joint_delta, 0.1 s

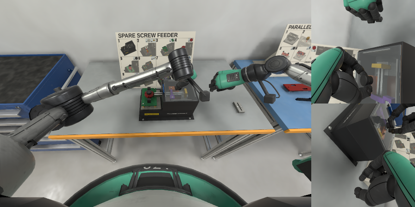R joints 42 78 -50 108 103 -51 -81, 463 -292 1013, 43 -7 -90, 3 100 -7, 6, tips 15 32 124, 15 62 126, 7 44 74, -9 40 66, -22 39 60. L joints 61 10 -70 104 27 -85 23, 447 -109 1055, 29 23 -93, -64 77 -1, 8, tips 15 -30 124, 16 -60 125, 7 -45 63, -10 -43 56, -22 -42 51. Torso joints 364. Base. Head 0 52. Camera 86 0 1413, 59 0 -80, 0 -100 0

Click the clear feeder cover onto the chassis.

R501497500496500498498501t500500500i500500500m500500499r500500499l500500500 L493501494492495511500492t501490497i501509498m500500500r500500500l500500500
